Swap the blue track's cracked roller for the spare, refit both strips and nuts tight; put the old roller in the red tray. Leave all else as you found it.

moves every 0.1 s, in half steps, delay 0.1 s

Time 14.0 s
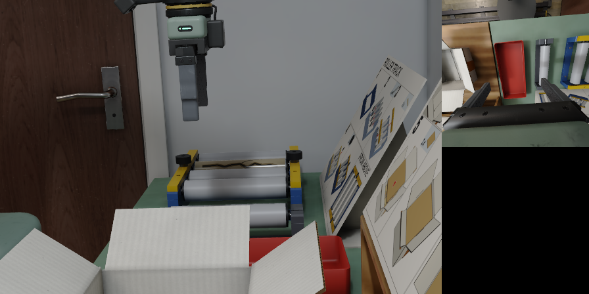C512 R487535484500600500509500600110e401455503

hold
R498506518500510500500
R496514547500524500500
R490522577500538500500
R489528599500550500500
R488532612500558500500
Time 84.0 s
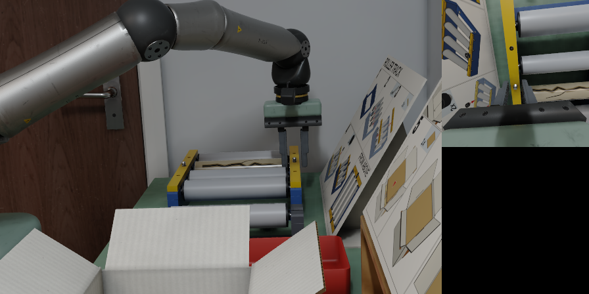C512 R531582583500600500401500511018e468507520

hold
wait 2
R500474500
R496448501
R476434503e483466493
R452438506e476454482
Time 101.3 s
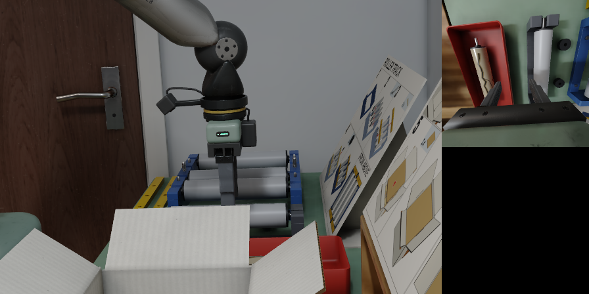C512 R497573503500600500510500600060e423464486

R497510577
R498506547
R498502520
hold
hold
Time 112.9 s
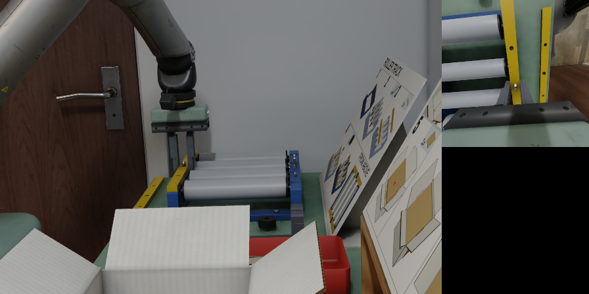C512 R475582589500600500401500511018e449480514

hold
R500504500500500500511
hold
hold
hold
R500486500
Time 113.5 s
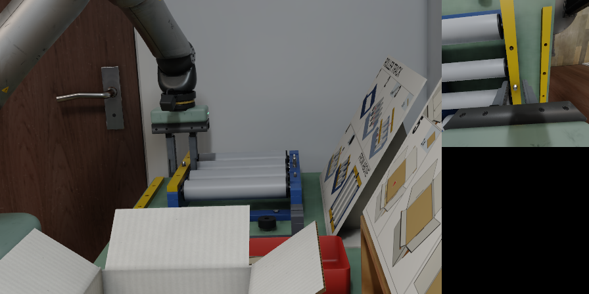C512 R475582589500600500401500511029e449480514

R500460500
R483448501
R455454504
R426474508
R409496509e465472506
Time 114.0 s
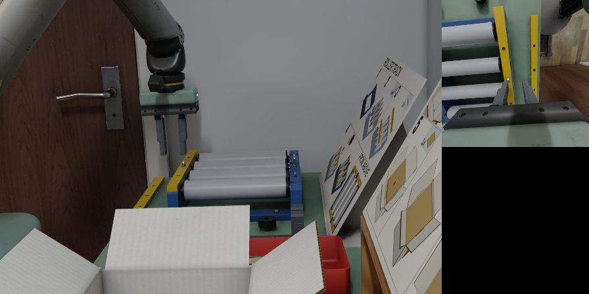C512 R468572589500600500401500511029e443475512

R424524509
R461554504
R487568502
R496560501
R500540500
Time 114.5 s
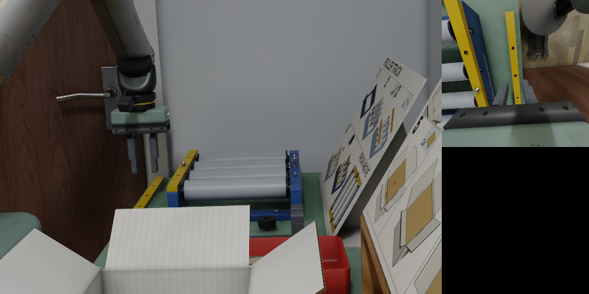C512 R455583591500600500401500511029e441473517

R502518501
R500504500
hold
hold
R500518500
R500536500
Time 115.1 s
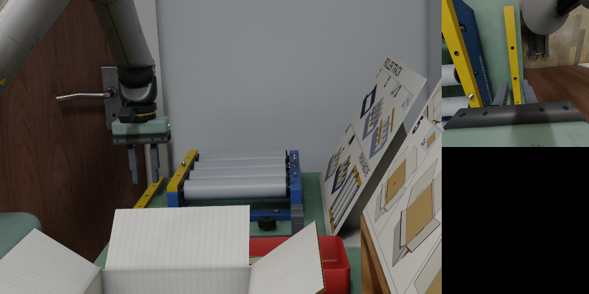C512 R455587591500600500401500511029e443475519

R500538500
R498530499
R500522500
R500514500
R500506500
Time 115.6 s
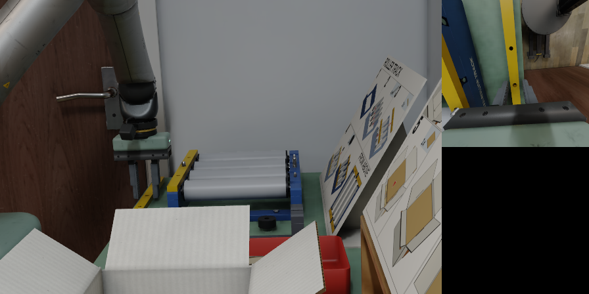C512 R455596591500600500401500511029e446479522

hold
hold
R500500500500500500471
hold
hold
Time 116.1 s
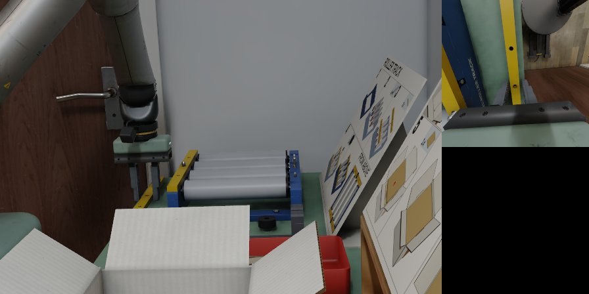C512 R455597591500600500401500511018e446479523

hold
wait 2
R500468500e493490483
R500436500
R501416498
R504410501
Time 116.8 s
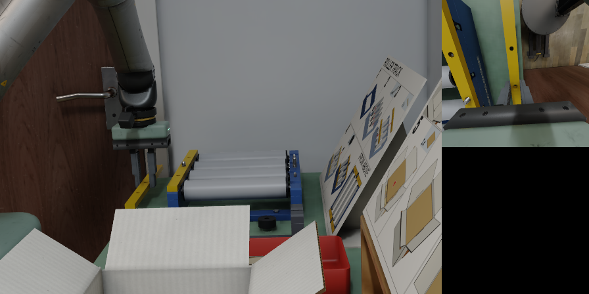C512 R455587591500600500401500511018e444476519

R520410498
R542420494
R576450491e515510478
R606478490e543532484
R624494487e553542492
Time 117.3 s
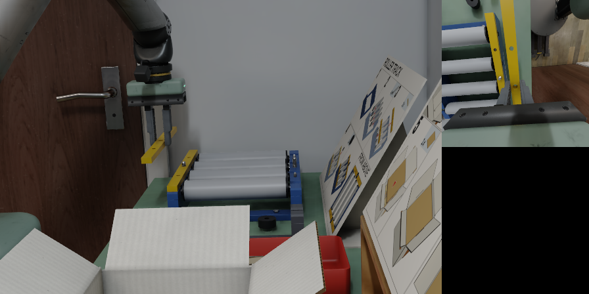C512 R468567589500600500401500511018e439471512

R626498486e553546498
R628500486e553550504
R628500486e552554508
R628498488
R628502486
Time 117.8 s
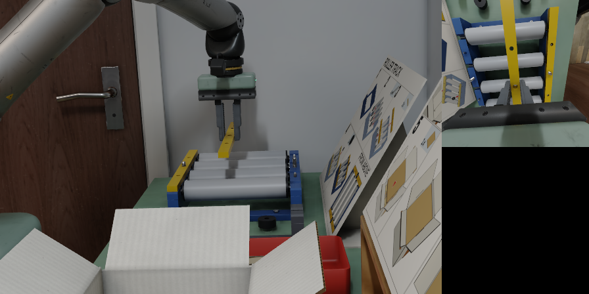C512 R503567585499600500401499511018e454485512

R621510488
R609518488
R573536494
R539548498
R515532500
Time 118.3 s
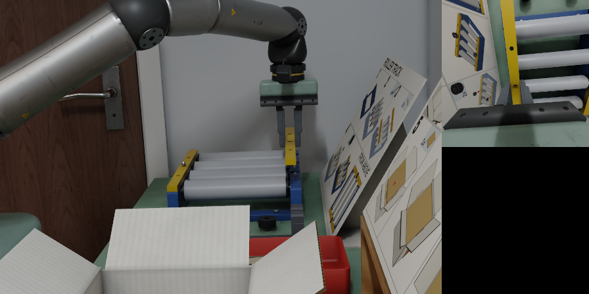C512 R530573582499600500401499511018e465502520

hold
hold
hold
R500508500
R500514500
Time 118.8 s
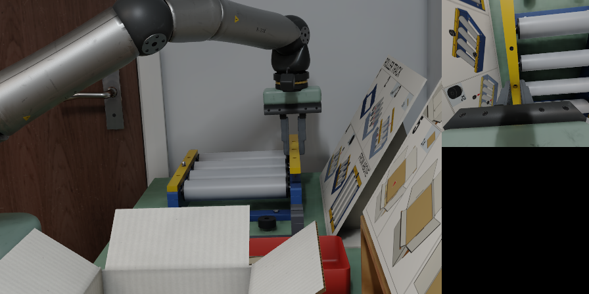C512 R531575583500600500401500511018e466505520

R500518500
R500518500
R500522500e508512494
R500524500
R500516500
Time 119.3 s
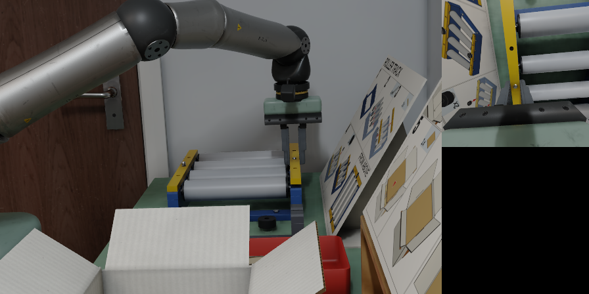C512 R531581582500600500401500511018e468507520

hold
hold
R499504502500500500511
hold
hold
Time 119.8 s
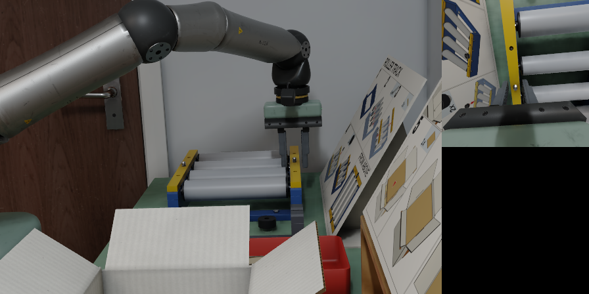C512 R531582583500600500401500511029e468508520

hold
R500482500
R500454500
R493438483500492500517
R482440457500478500500
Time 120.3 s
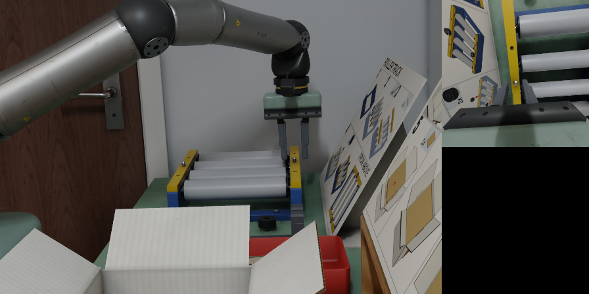C512 R531576582500600500400500510035e467506520

R474454424500462500500
R462480400500450500500e471454399
R458498388499444502500e467462387
R457504386499442502500
R456508387499444502500
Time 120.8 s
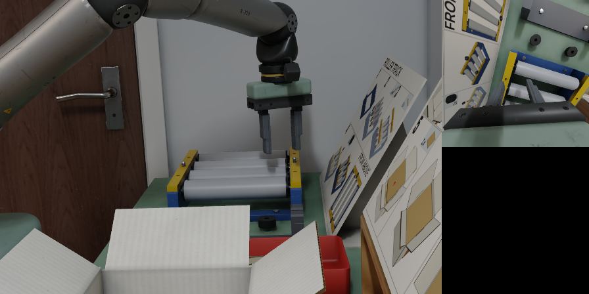C512 R522568558501600500405500468046e460493498

R457514390500446500500
R467530412502456501500e468498421
R478556445501472503500e494518448
R489570474499486502500e510526474
R497566491
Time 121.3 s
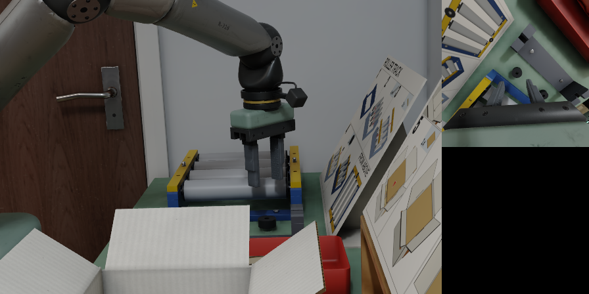C512 R513578535500600500425500433046e451490475

R501548498
R500522500
hold
hold
hold
R500512500500518500500
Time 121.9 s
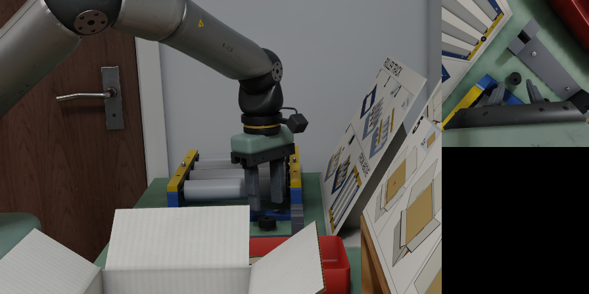C512 R513586534500600500426500433046e454494474

R500528500500534500500
R500538500500526500500
R500540500
R500530500
R500518500500500500460
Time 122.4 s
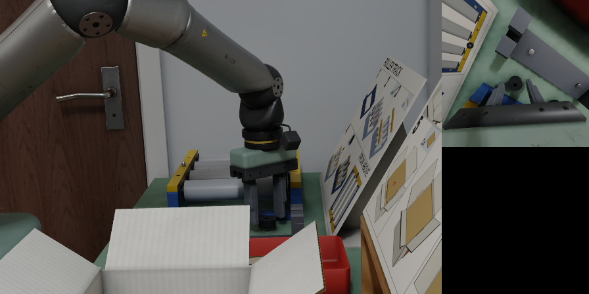C512 R513594534500600500415500447046e456495476

R500508500500500500460
R500502500500500500460
R500500500500500500490
R500500500500500500490
R500500500500500500490
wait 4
R500468500e489490494
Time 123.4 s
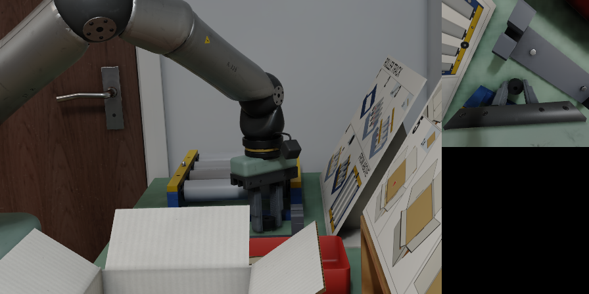C512 R512596534500600500415500447031e457496476

R500434500e479474493
R500414500e471464497
R503408505500496500500e472464504
R510416528500482500500e491482516
R522430557500466500500e517502533
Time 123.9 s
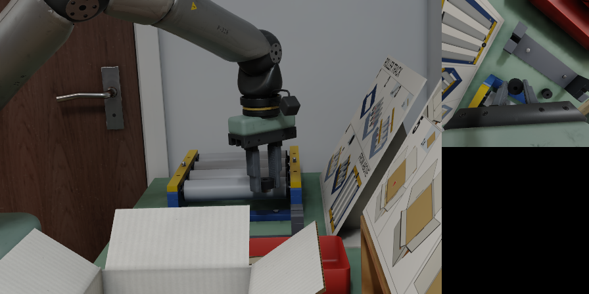C512 R513576535501600500417500444031e451489476

R535456589499448502500e543528556
R543478610500434500500e560546576
R548490620500428500500e562556589
R545492621501428498500e554558601
R544500619501430498500e544562606
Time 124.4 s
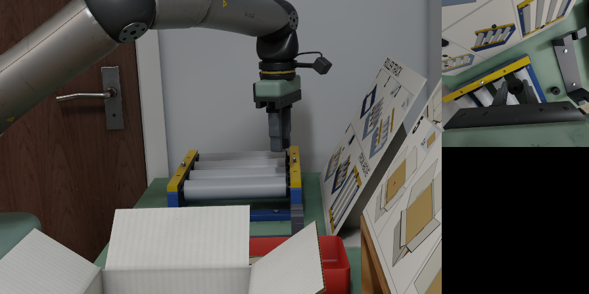C512 R523567563499600500460500408031e462498493

R540512607501436498500
R528534570501458498500
R514548534501480498500
R507534511501492498500
R501512503
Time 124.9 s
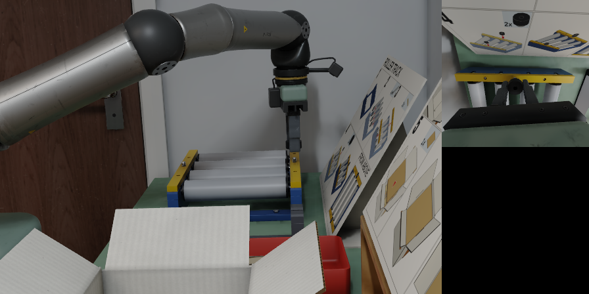C512 R531574582500600500501500400031e471512515

hold
hold
R500504500
R500508500
R502512501
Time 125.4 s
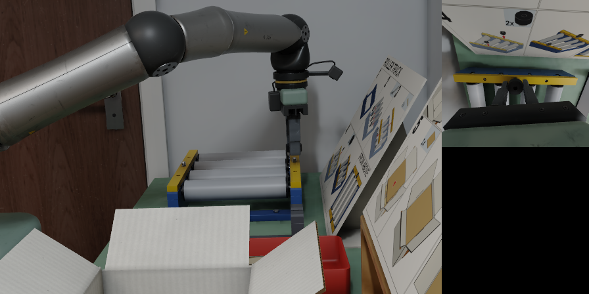C512 R531575583500600500501500400031e471513515

R502512501
R500510500
R500508500500508500500
R500504500500550500500
R500504500500594500500e497492503
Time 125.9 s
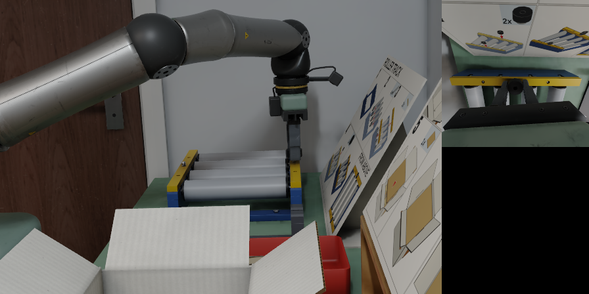C512 R531577583500600500493500400031e471513515

R500504500500612500500
R500504500500616500500
R500504500500616500500
R500504500500618500500e493488508
R500504500500618500500
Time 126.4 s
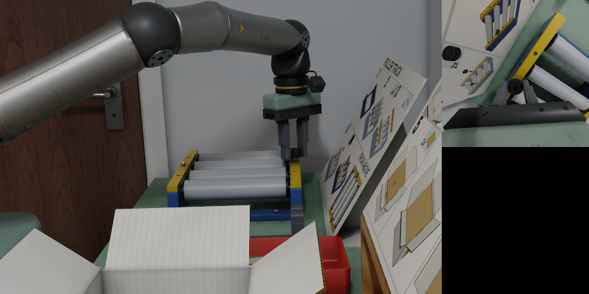C512 R531577583500600500409500458031e469509517

R500504500500616500500
R500504500500616500500
R500504500500618500500e493488510
R500504500500618500500
R500504500500616500500
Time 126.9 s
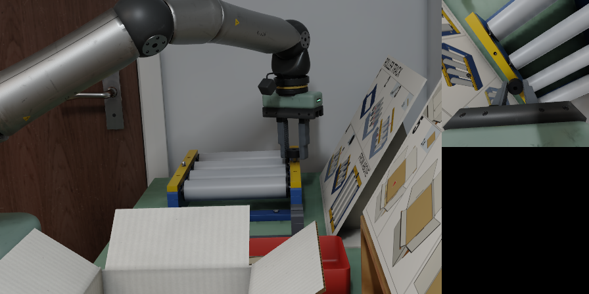C512 R531577583500600500423500564031e467505521

R500504500500616500500
R500504500500616500500
R500504500500616500500e491488514
R500504500500618500500
R500504500500618500500
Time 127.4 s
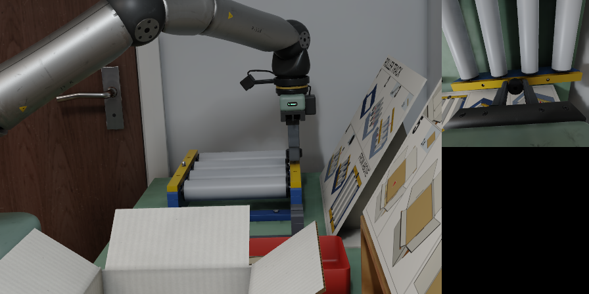C512 R531577583500600500523500597031e464501525

R500504500500616500500
R500504500500616500500e489492515
R500504500500618500500
R500504500500618500500
R500504500500616500500
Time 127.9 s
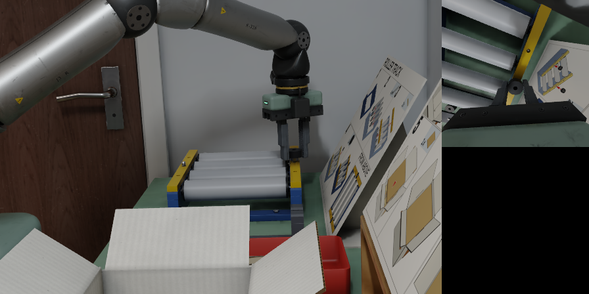C512 R531577583500600500598500522031e460498530

R500504500500616500500
R500504500500608500500e491494516
R500504500500568500500
R500504500500524500500
hold
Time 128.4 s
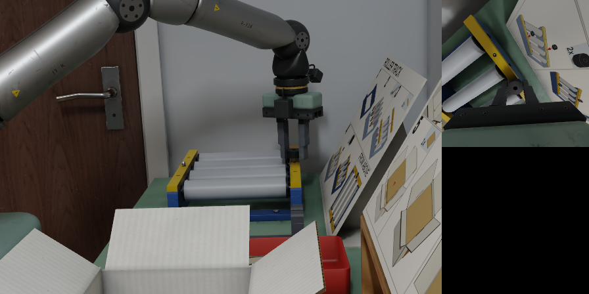C512 R531577583500600500581500441031e457496535

hold
R500504500500500500511
hold
hold
hold
R500500500500472500500
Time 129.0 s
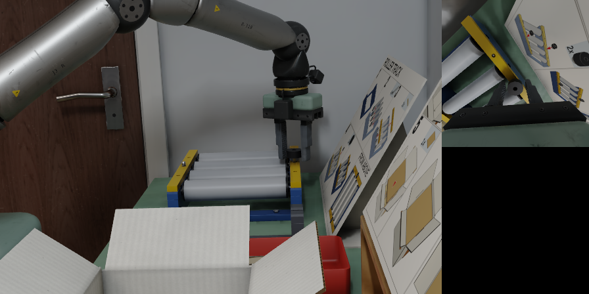C512 R531578583500600500580500440042e457496535

R500500500500426500500
R500500500500394500500
R500500500500386500500e514510475
R500500500500384500500
R500498500500384500500
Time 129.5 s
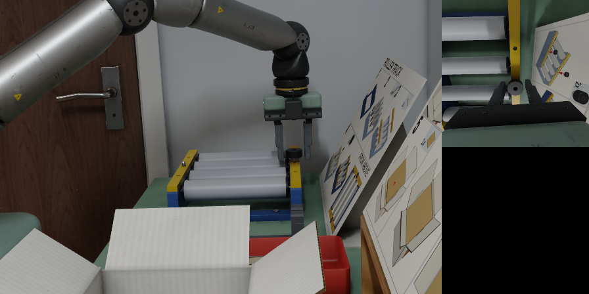C512 R531578583500600500600500507042e460497531

R499498502500384500500
R500500500500384500500
R501500498500386500500e515514478
R500500500500384500500
R500502500500384500500
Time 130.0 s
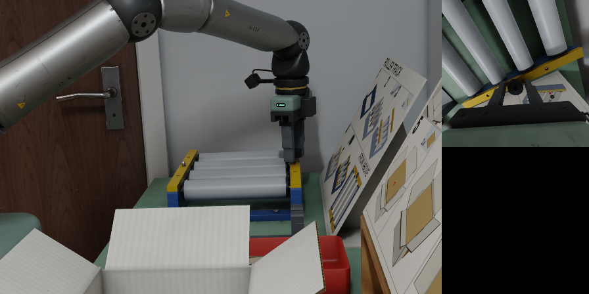C512 R531577583500600500537500593042e463500526

R500500500500384500500
R500500500500384500500
R500500500500384500500e514518483
R500500500498384499500
R501500498498384499500
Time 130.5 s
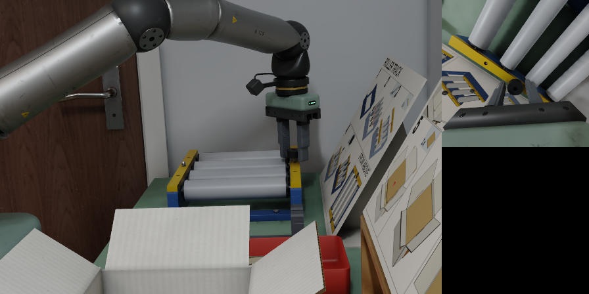C512 R531578583500600500433500574042e466504521

R500500500500386500500e511518485
R500500500500384500500
R500500500500384500500
R500498500500384500500
R500500500500384500500e511520487
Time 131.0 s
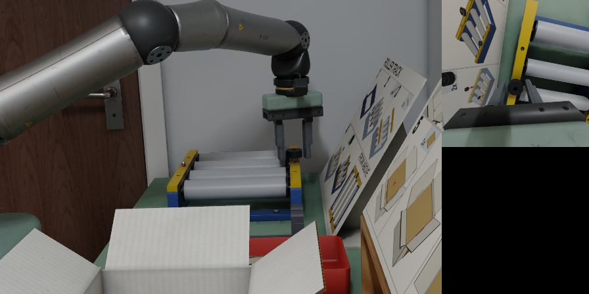C512 R531577583500600500404500472042e469508518

R500502500500384500500
R500500500500384500500
R499500502500384500500
R500500500500412500460e507516492
R502500501500458500460
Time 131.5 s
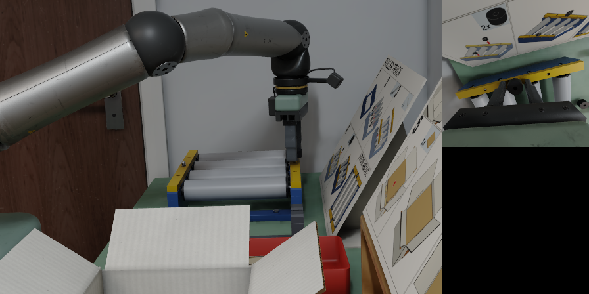C512 R531577583500600500483500401042e471513515

R500500500500490500461
hold
R500500500500528500500
R500500500500576500500
R500500500500606500500
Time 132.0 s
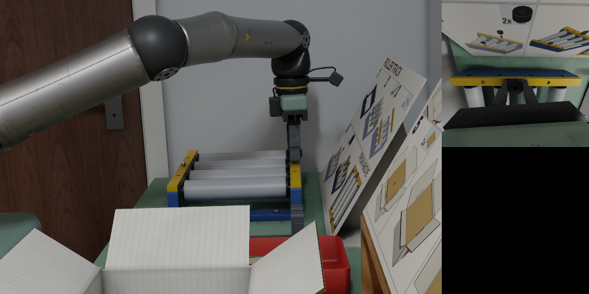C512 R531577583500600500493500400030e471514515

R500500500500614500500e493486508
R500500500500616500500
R500500500500616500500
R501500498500616500500e493484510
R501500498500616500500
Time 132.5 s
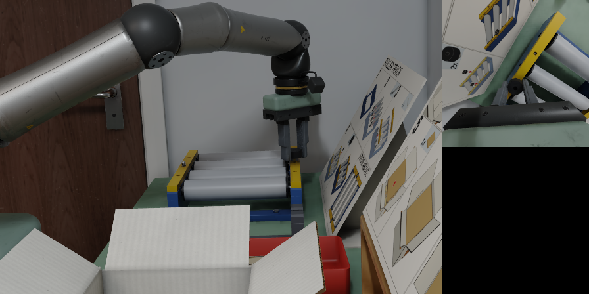C512 R531577583500600500409500459030e469509517

R501500498500616500500
R500500500500616500500e492486512
R500500500500616500500
R500500500500616500500
R500500500500616500500
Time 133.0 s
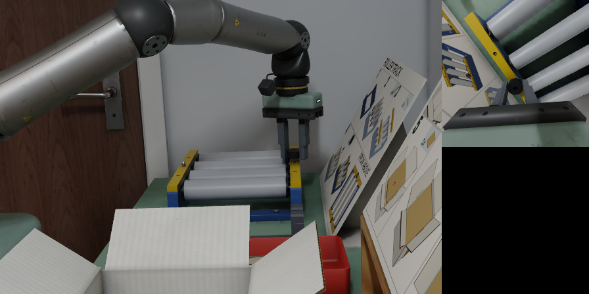C512 R531577583500600500423500564030e466505521

R498500499500616500500e492488512
R498500499500616500500
R498500499500616500500
R500500500500616500500
R500500500500616500500
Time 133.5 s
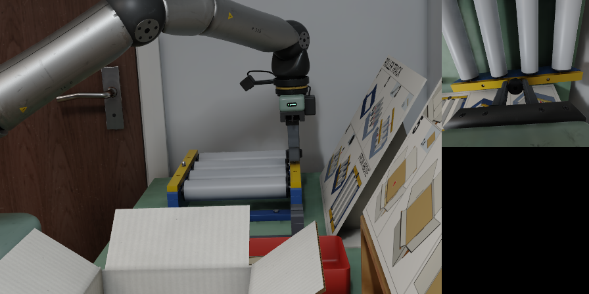C512 R531577583500600500524500597030e463501525

R500500500500616500500e491490514
R500500500500616500500
R500500500502616501500
R500500500500616500500
R500500500500616500500
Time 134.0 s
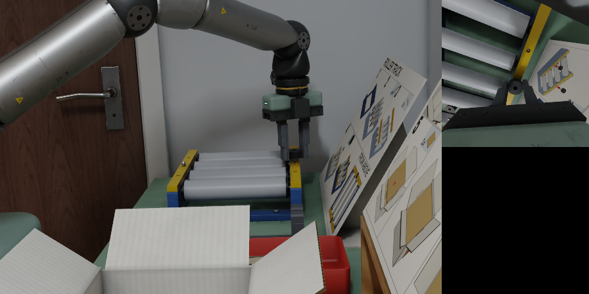C512 R531578583500600500598500522030e460498530

R500500500500616500500e488494517
R500500500500588500500
R500500500500540500500
R500500500500510500500
hold
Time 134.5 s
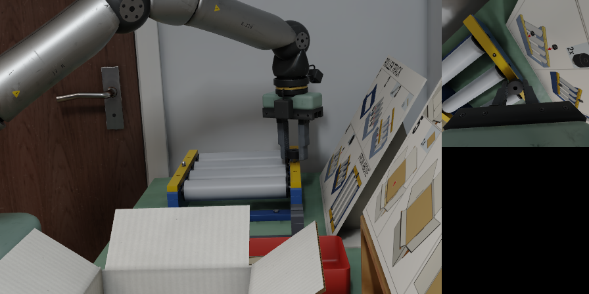C512 R531578583500600500581500441030e458496535

hold
R500500500500500500512
hold
hold
hold
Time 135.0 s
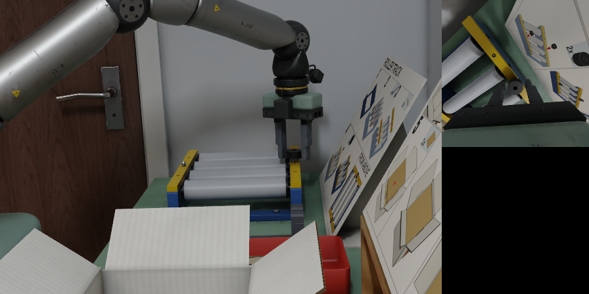C512 R531578583500600500580500440042e457496535

R500500500500474500500
R500500500500426500500
R500500500500394500500
R500500500500384500500e514510475
R500500500500384500500
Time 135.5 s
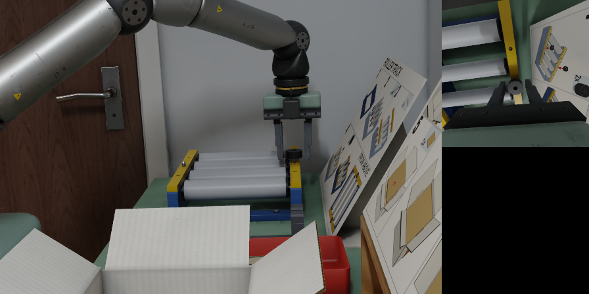C512 R531578583500600500600500496042e459497533

R501500498500384500500
R500500500500384500500
R500502500500384500500
R500500500500386500500e515514478
R500500500500384500500
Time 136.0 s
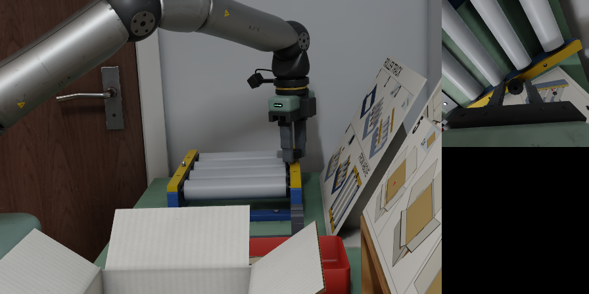C512 R531578583500600500547500588042e462499527

R500502500500384500500
R500500500500384500500
R500500500500384500500
R500500500500386500500e514518483
R500500500498386499500
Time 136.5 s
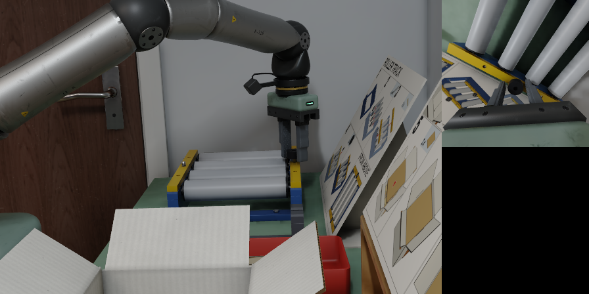C512 R531578583500600500441500581042e465503522

R500500500498384499500
R500500500500384500500
R500500500500384500500e512520483
R500502500500384500500
R500502500500384500500
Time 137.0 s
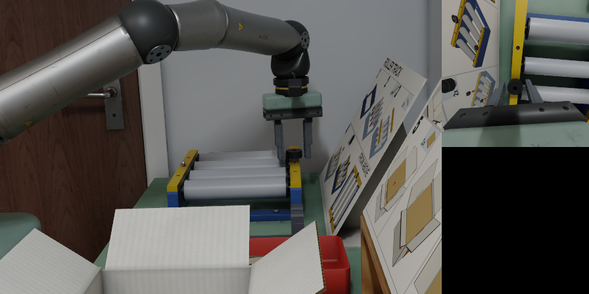C512 R531578583500600500401500483042e468508518

R500500500500384500500
R500500500500384500500e509518490
R500500500500384500500
R500500500500384500500
R500500500500412500460e506514494
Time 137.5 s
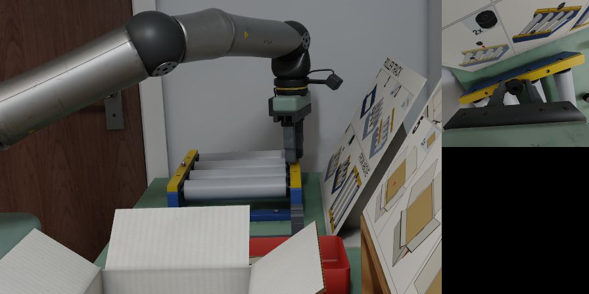C512 R531578583500600500472500404042e471512515

R502500501500460500460
R502500501500490500469
hold
R500500500500528500500
R500500500501576498500
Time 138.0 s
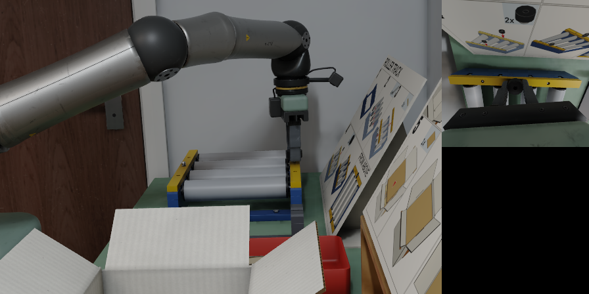C512 R531578583500600500499500400030e472514515

R500500500500606500500e492486504
R500500500500616500500
R500500500500616500500
R501500498500616500500e493486508
R501500498500616500500
